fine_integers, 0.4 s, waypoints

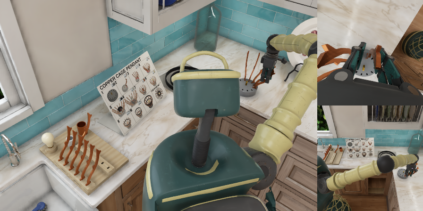R 742 -707 139, -5 -3 -100, -66 75 1, 34. Base. Camera -445 258 1143, 72 -19 -66, -24 -97 1
74191,-70709,13943,10927,-28879,224,3398,0,0,0

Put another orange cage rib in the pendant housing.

76524,-64557,17078,12951,-28109,283,3329,-4,2,2
